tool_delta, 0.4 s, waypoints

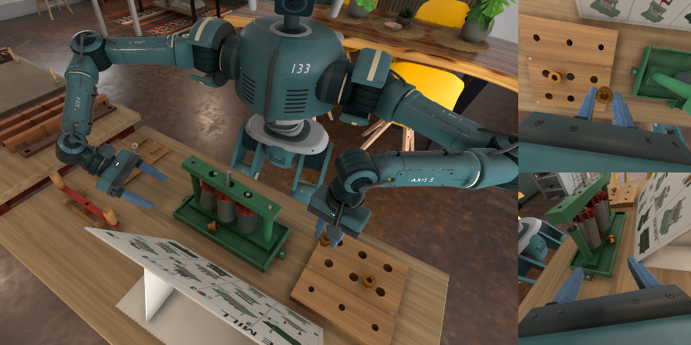R -239 559 468, 84 53 -12, -15 1 -99, 80. L 177 546 335, -2 100 -2, -80 -1 61, 29. Base. Camera 1475, 3 72 70, 100 -5 0

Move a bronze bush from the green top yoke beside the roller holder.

R500500500 L489448554502498503497 B500500500
